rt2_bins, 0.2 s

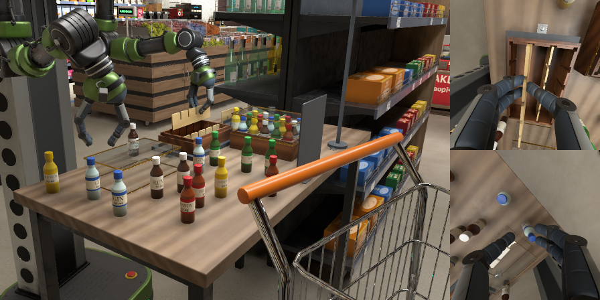R 422 -323 1004, -12 -10 -99, -76 -63 15, 32, tips 0 -25 146, 12 24 147, -12 24 147. L 411 219 959, -12 1 -99, 97 -19 -12, 0, tips 0 8 144, 12 -7 146, -12 -6 146. Base. Camera 1004 -1033 1283, -35 88 -32, 93 37 3

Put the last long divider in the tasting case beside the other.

0 128 128 128 128 128 128 189 128 128 128 128 128 128 128 128 128 128 129 125 122 130 127 255 128 128 128 128 128 128 128 128 128 128 128 128
